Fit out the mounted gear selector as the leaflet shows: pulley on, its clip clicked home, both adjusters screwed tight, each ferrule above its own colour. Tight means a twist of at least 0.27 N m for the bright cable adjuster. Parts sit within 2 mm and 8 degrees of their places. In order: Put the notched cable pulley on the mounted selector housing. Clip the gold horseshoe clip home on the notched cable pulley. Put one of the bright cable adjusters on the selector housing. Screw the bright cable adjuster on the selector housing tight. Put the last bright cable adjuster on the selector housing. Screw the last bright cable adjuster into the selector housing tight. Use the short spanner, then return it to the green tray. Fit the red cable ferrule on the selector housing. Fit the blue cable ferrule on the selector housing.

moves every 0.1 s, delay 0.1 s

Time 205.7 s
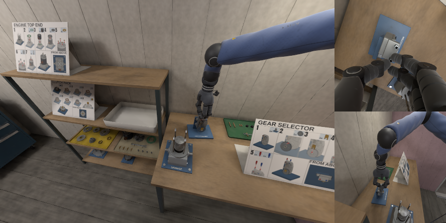C538 R556611385500600500520500402000t500490675i515511678m485505676e633488317

R500499502499552500500e505514505
R501499502500552500500
R501499501500551499500
R501499501500552500500e505514504
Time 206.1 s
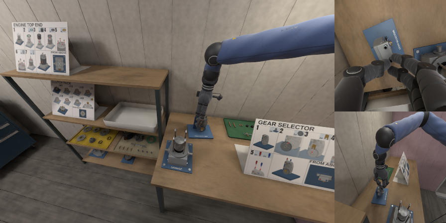C538 R556611386500600500447500415000t500490676i515511678m485505676e635494318

R501499501499551500500
R502499500499552500500
R502499499500551500500e506514502
R502499499500550499500
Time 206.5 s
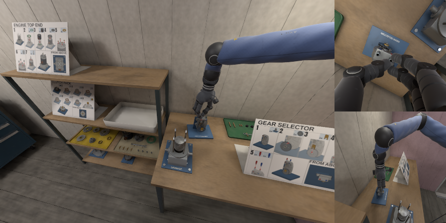C538 R557611387499600500403499475000t500490676i515511678m485505676e638499319

R501498498500548500500
R501499498499549500500e506512501
R501499498499548500500t500504498i500493497e504507500
R500499498500542500500t500501499i500498499e498490497
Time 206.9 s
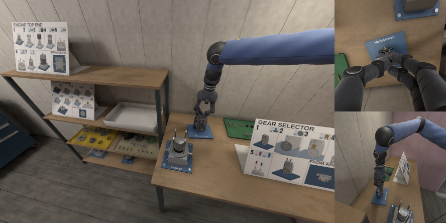C538 R558610387499600500411500545000t500490676i515511678m485505676e641504319

R500498498500533500500t500499500i500501500m500501500e496483495
R499496498500519500500t500498500i500502500m500503500
R499495499500505500500t500497500i500503500m500504500
R499492500500488500500t500496500i500505500m500505501
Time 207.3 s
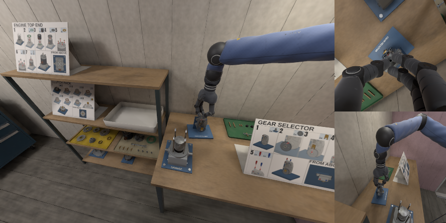C538 R559610386500600500442500581000t500488676i515512678m485505675e640499318

R498491500500474500500t500495501i500505500m500508502e495490498
R496492501500462500500m500508502e493487498
R496494501501455500500e493488499
R496496501501451500500t500498500m500504501e494490499
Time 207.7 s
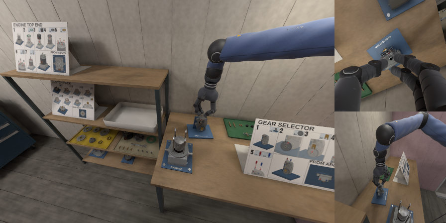C538 R559607387500600500419500559009t500483676i515517678m485513677e638495317

R496498500501450499500e492490500
R495499500500448500500e491490500
R495499499500448500500e492489499
R495498498501448500500m500501500e493488498
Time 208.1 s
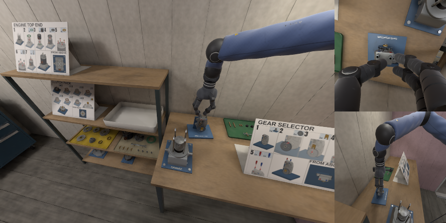C538 R557607387500600500401500489013t500481676i515518678m485516678e634490317

R496498497501449500500e493488498
R496498497500450500500e492489498
R497499497500449500500e492489498
R497499496501449500500
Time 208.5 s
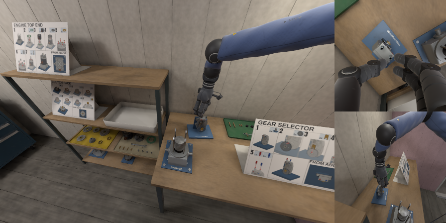C538 R556607387500600500435500424014t500481676i515518678m485517678e631484316

R498498496501448500500
R498499496501449500500e491487496
R499499496500449500500e490485495
R499498496500449500500e491487495
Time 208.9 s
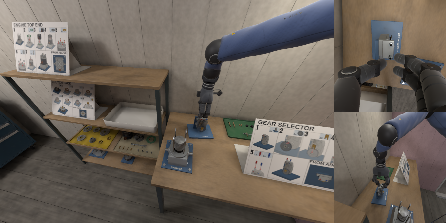C538 R556607385500600500505500400014t500481676i515518678m485517678e627478314

R500499496501449500500e493488495
R501499497501448500500e493488495
R501500497500449500500t500505500i500494499m500496500
R501503498500449500500e491490498
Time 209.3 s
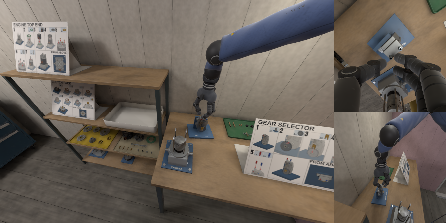C538 R556607384500600500572500431014t500481676i515518678m485517678e623471311

R502506498500450500500i500494500m500496500
R501506498501458500500t500505500i500496500m500496500e508510503
R501505498501468500500t500505500i500496500m500496500e522526507
R501504499500482500500t500505500i500499500m500496500e518523507
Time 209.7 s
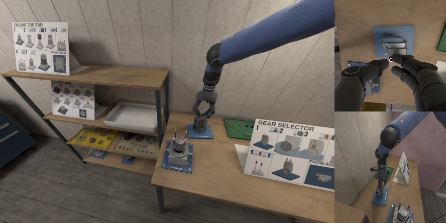C538 R557609384500600500600500493004t500486676i515512678m485513678e622469311

Rt500499500m500495500
Rt500502499i500499500m500501500
Rt500505498i500496499m500499499
R499499499t500508497i500493497m500497498
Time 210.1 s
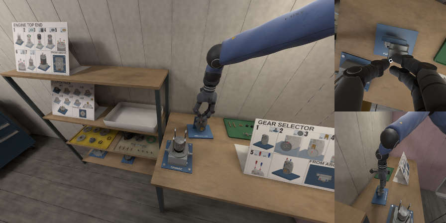C538 R557610383500600500600500509000t500488677i515512679m485509678e625474312

Rt500505498i500494498m500498499
Rt500503499i500495498
R500499499
Rm500501500
hold
Rt500505498
Rt500506498i500494498m500499500
R498499500500508500500t500507497m500498500
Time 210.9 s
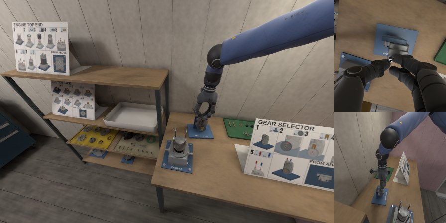C538 R558610383500600500600500509000t500489677i515511678m485508677e626474312

R498499500500520500500t500508496i500493497m500497499
R497499500500533500500t500508496i500492497m500497499
R497499500500543500500t500507497i500493497m500499499e507513505
R497499501500548500500t500508497i500493497m500499499
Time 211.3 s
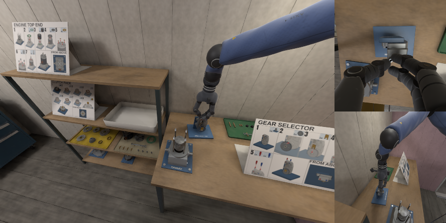C538 R557610383500600500598500482000t500490676i515511678m485506676e628477313

R497499501500551500500
R497499502500552500500m500499500e507516507
R498499502499552500500
R498499502499552500500
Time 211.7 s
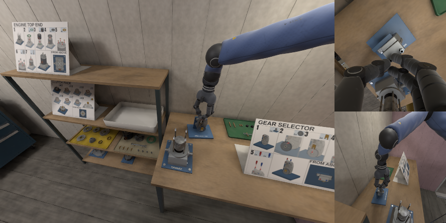C538 R556611384500600500563500422000t500490677i515510678m485505675e631483315

R499499502500552499500e506516506
R500499502500552499500
R500499502499552500500e505515505
R501499502499552500500
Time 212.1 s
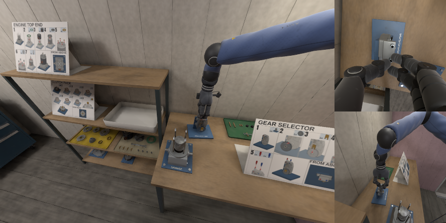C538 R556610385500600500491500400000t500490677i515511678m485505676e633489317

R501499501500552500500
R501499501500551500500e507514504
R502499500499551500500
R502498500499551499500
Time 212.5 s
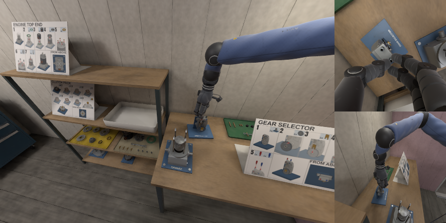C538 R557611387499600500425500433000t500490676i515511678m485505676e636495318

R502499499500552499500e506514502
R501498499500551500500
R501499498500549500500e507513501
R501499498499549500500
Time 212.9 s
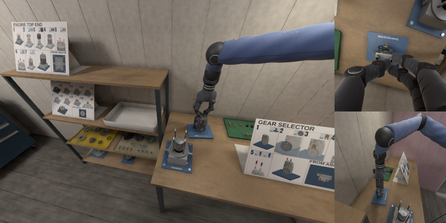C538 R558610387500600500400500502000t500491676i515512678m485505676e639500319

R501498498499549500500e506511501
R501499498500544500500t500503499i500495499e502499498
R500499498500538500500t500499500i500499500
R499497498500526500500t500498500i500501500m500502500
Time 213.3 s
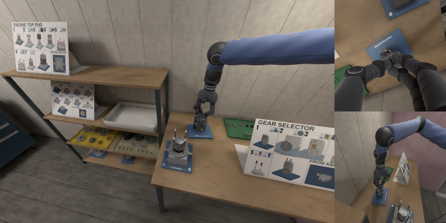C538 R559611386500600500425500566000t500491676i515512678m485505676e640502319

R499496499500512500500t500498499i500503499m500503500
R499494500500496500500t500497499i500504499m500505500
R498491500500481500500t500493500i500507500m500508501
R497491500500468500500i500504500m500508501e495490499
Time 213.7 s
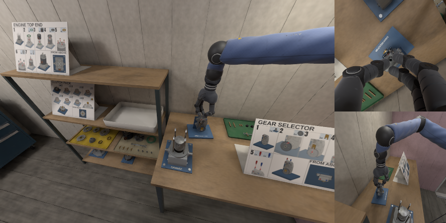C538 R559609386499600500440500580001t500488676i515514678m485508676e641502318

R496493501500458499500m500507502e493487499
R496495501501453499500e493489500
R496498501501452500500m500503501e494490499
R496498500500451500500
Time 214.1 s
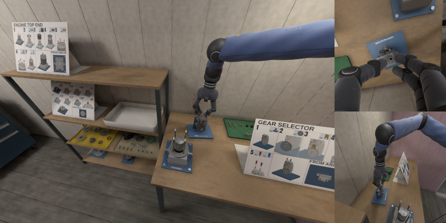C538 R558607387500600500406500535013t500481677i515518678m485516677e638497318

R496499499500450500500
R495498499500449500500e494490499
R496498498501449500500e493488498
R495498497501449500500e493488498
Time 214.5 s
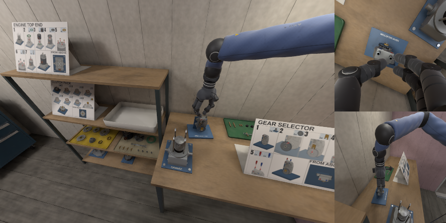C538 R557607387500600499407500463014t500481677i515518678m485517678e635492317

R496499496500448500500e494489498
R497499497500448500500e494489497
R498499496501449500500
R498498496501449500500
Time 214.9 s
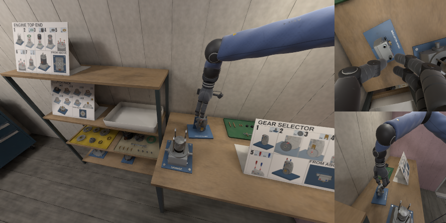C538 R556607386500600499458499409014t500481677i515518678m485517678e632486316

R498498496501449500500e493487496
R498499496500449500500e492486496
R499498496500449500500e493487496
R501500496500449500500e495489496
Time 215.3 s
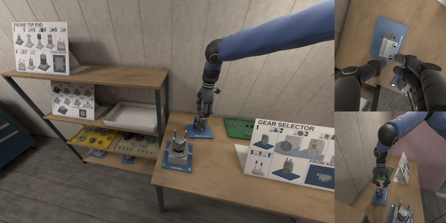C538 R556607385500600500531500405014t500481677i515518678m485517678e629480314

R502500497501449500500t500502500i500499500m500499500e495489495
R502502497501449500500t500505500i500495500m500496500
R501503498501449500500
R501505498500454500500t500505500i500495500m500495500e492492499
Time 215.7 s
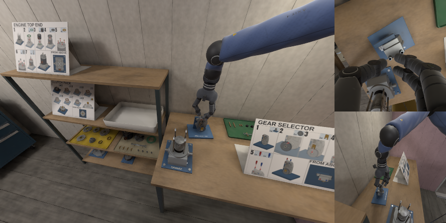C538 R557608384500600500588500452011t500483677i515517678m485516678e627475312

R501507498500461500500t500505500i500495500m500495500e500502502
R500505499500474500500t500505500i500495500m500495500e509513505
R500502499500488500500t500505500i500499500m500495500e509513504
Rt500501499i500499499m500499500
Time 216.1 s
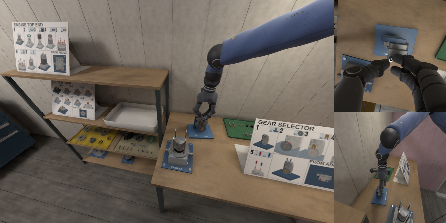C538 R558610383500600500600500506000t500489677i515512678m485511678e627475312

Rt500504498i500497499m500499499
Rt500507496i500494498m500497498
R499499500500507500500t500509496i500493497m500496498
R498499500500519500500i500493497
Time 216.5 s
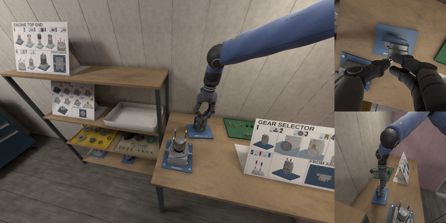C538 R558610383500600500600500509000t500489676i515512678m485508677e627476312

R497499500500532500500i500493497m500497499
R497498500500542500500e506513505
R497499501500548500500
R497499501500551500500
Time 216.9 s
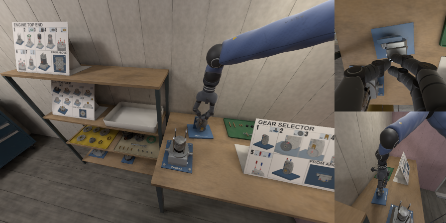C538 R557610383500600500595500468000t500490676i515511678m485505676e629479314

R497498502500551500500e506515507
R498498502499552500500
R498498502499552500500
R499499502499552499500e505515506
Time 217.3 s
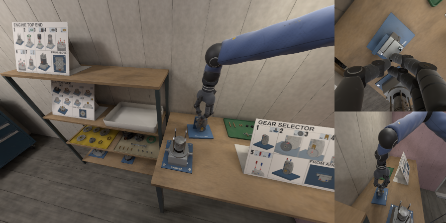C538 R556611384500600500548500412000t500490676i515511678m485505676e632486316

R500499502500551499500
R500499502500552499500e505514505
R501498502500552500500
R502498501499551500500
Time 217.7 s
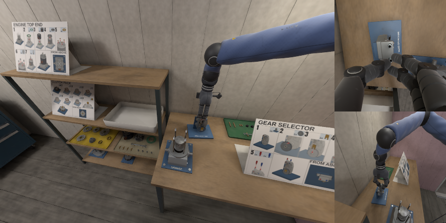C538 R556611386500600500475500403000t500490676i515511678m485505676e634491318

R502499501499552500500e506515504
R502499501499552500500
R502498500500552500500e505513503
R502498499500552499500
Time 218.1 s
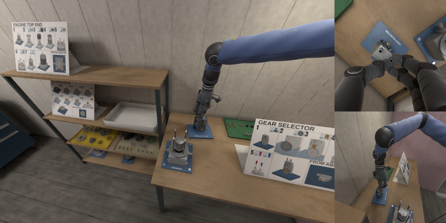C538 R557611387499600500416499446000t500490676i515511678m485505676e637497319

R502498499500551499500i500492497
R502499498499550500500e506513502
R501498498499549500500
R501498498500550500500
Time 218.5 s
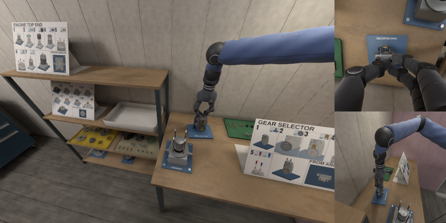C538 R558611387500600500402500518000t500491676i515512678m485505676e640502319

R501499498500545500500t500504499i500495499e503502498
R500498497500538500500t500501500i500499500m500499500e496483495
R499497498500528500500t500498500i500501500m500501500e495482495
R499496499500514500500t500497499i500503499m500503500
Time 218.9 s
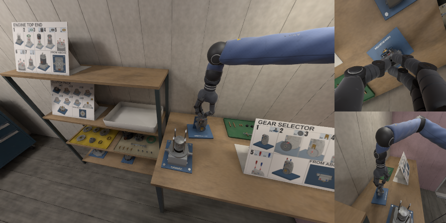C538 R559611386500600500433500574000t500490677i515512679m485505676e640501319

R499494499500498500500t500497499i500504499m500505500
R499491500500482500500t500494500i500506500m500508501
R497491500500469500500t500494500i500504500m500509501
R496493501500459500500i500502500m500507501e493488499
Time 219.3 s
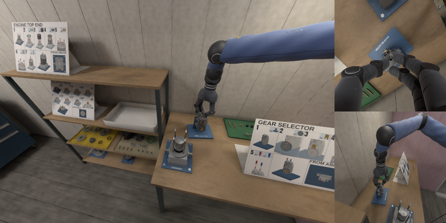C538 R559609386500600500434500575004t500486676i515516678m485509676e639497317

R496495501500453500500t500498500m500505501e491486499
R496497501501450500500e492488499
R496498500501449500500m500502501e493490499
R495499499501449500500e492490500
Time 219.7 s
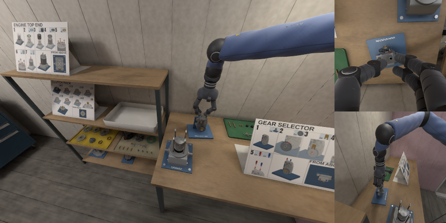C538 R558607387500600500402500519013t500482676i515518678m485516677e636492317

R495499499500449500500e492489499
R496498498500449500500e492489499
R496499497501449500500e492489498
R496498497501449500500e492488497
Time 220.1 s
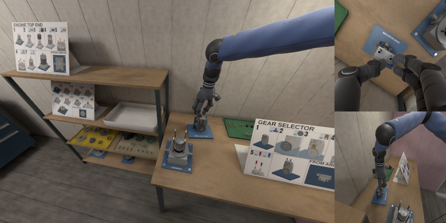C538 R557607387500600499416499446014t500481676i515518678m485517678e632486316

R496499496501449500500e492489497
R498498496501449500500e493488497
R498498496501449500500e493488497
R499499496500449500500e492488497
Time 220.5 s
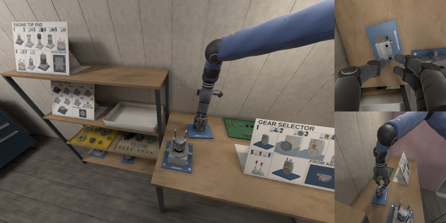C538 R556607386500600500475500403014t500481676i515518678m485517678e629480314

R499499496500448500500e491488496
R499499496500449500500e492488495
R500499496501449500500e492488495
R501499497501449500500t500501500i500499500m500499500e492488495
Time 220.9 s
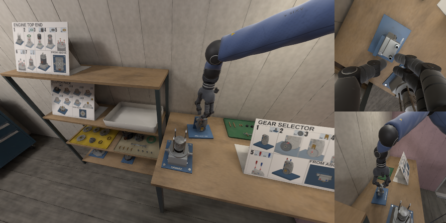C538 R556607384500600499548499412014t500481676i515518678m485517678e625474312

R502501498501449500500t500504500i500496500m500495500
R501504498500448500500
R501506498500453500500t500504500i500496500m500495500e499500502
R502506499500461500500t500504500i500495500m500495500e513517506
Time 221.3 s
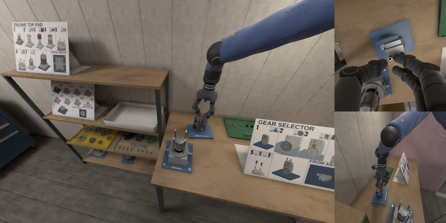C538 R557608384500600500595500469008t500484676i515515678m485514678e621469310

R501505499500474500500t500504500m500495500e520524507
R501503499500488500500t500504500i500495500m500495500e512516505
R499499499t500501500i500499500m500499500
Rt500504498i500498499m500498499
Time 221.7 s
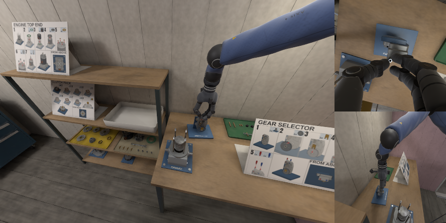C538 R558611383500600500600500509000t500487677i515511678m485509678e626474312

Rt500507497i500496498m500497498
Rt500505497m500498498
R499499499500502500500t500503499i500496499m500499500
R498499499500513500500
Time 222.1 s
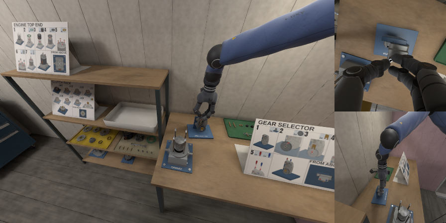C538 R558611383500600500600500509000t500489676i515511678m485506677e626474312

R497499500500526500500
R497499500500538500500i500496498
R496498500500545500500t500505498i500495498m500498499e507513505
R496499501500548500500t500506498e505513506
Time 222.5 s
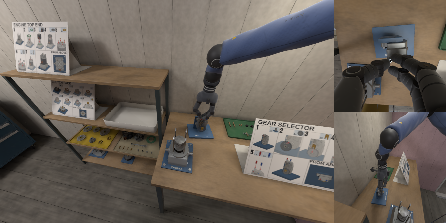C538 R557610383500600500597500475000t500488676i515510678m485506677e628478313

R496499502500550500500t500507497i500495498m500497498
R497499502499551500500t500507497i500494497
R498499502499551500500t500507497i500493497m500498499e506516507
R498499502500551499500
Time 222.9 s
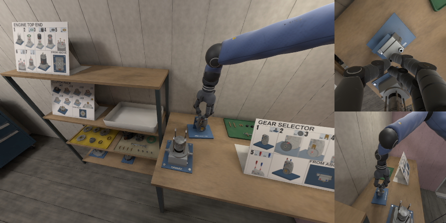C538 R556611384500600500556500417000t500489676i515511678m485504676e631484315

R499499502500551499500
R500499502499552500500e507516505
R500499502499552500500
R501498502500551500500
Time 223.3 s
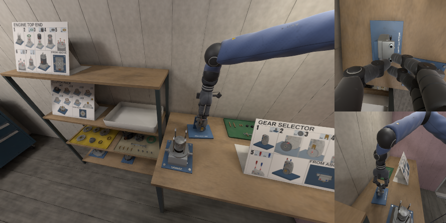C538 R556611386500600500484500401000t500489676i515511678m485504676e634489317

R501499501500552499500e507514504
R502499501500551500500
R501498500499551500500i500492497m500498499e505513503
R502499500499551500500
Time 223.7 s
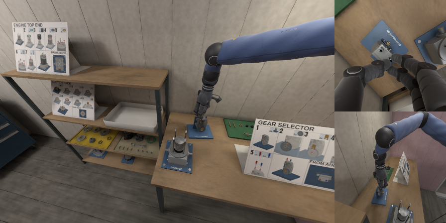C538 R557611387500600500420500439000t500490676i515511678m485504676e636495318

R502499499499550499500
R502498499500549500500e506512502
R502499498500550500500
R501498498500550500500
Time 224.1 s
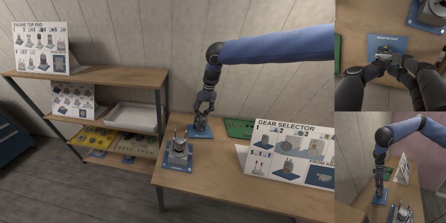C538 R558611387500600500400500509000t500490676i515511678m485504676e639500319

R501499498499548500500t500505498i500493497e504509501
R500499498499541500500t500502499i500497499m500499500e499495498
R500498498500534500500t500499500i500501500m500501500
R500496498500520499500t500498500i500502500m500502500
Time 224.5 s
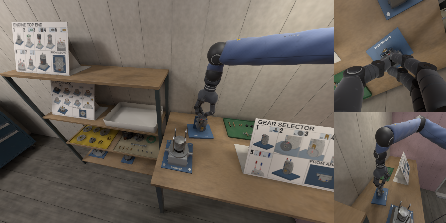C538 R559611386499600500429500570000t500490676i515511678m485504676e640502319

R500495499500506500500t500497500i500504500m500504500
R498492500500490500500t500496500i500504500m500505500
R497491500500476500500t500494500i500505499m500509501
R496492501500463500500i500503500m500509502
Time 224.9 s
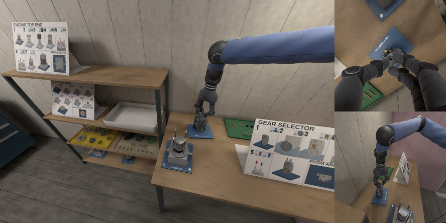C538 R559609386500600500438500578002t500487676i515515678m485507676e641501318

R496494501500455500500t500496501
R496497501501452500500m500505501e494489499
R496498500501451500500e492487499
R496498499501451500500e493489499
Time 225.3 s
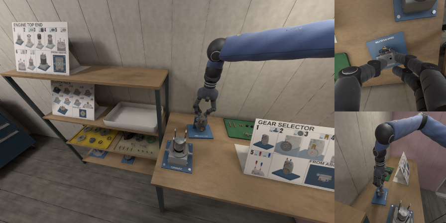C538 R558607387499600500404500528013t500482677i515518678m485516678e638497318

R496499499500450500500e493491500
R496498499501449500500e493490499
R495498498501449500500e493490499
R496499497501449500500e493490499
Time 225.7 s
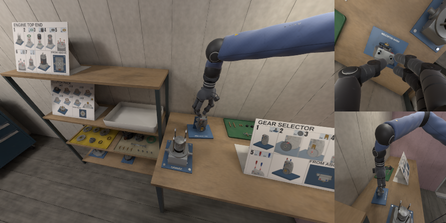C538 R557607387500600500410500456014t500481677i515518678m485517678e635491317

R497499497500449500500e494489498
R497498496500448500500
R497499496501449500500
R498498496501449500500e494487495
